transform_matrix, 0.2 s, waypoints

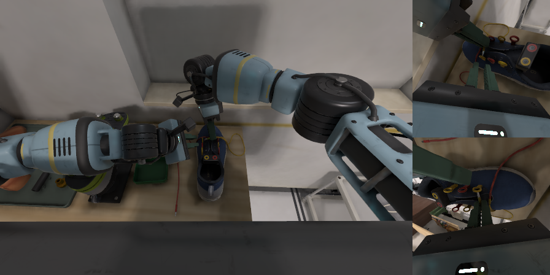R 501 -21 900, -38 -17 -91, 89 19 -41, 4. L 470 40 908, 51 -47 -72, -86 -24 -45, 14. Base. Head 0 54. Camera 164 0 1349, 59 0 -81, 0 -100 0
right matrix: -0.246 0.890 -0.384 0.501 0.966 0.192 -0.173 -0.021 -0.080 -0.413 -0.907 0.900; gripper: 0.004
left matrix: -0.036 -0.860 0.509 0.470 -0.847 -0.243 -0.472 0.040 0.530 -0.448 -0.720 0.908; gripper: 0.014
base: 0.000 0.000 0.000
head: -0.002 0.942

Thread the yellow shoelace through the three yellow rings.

right matrix: -0.231 0.901 -0.366 0.499 0.968 0.177 -0.176 -0.019 -0.094 -0.395 -0.914 0.901; gripper: 0.000
left matrix: -0.037 -0.854 0.518 0.473 -0.850 -0.246 -0.466 0.037 0.526 -0.458 -0.717 0.903
head: 0.005 0.936
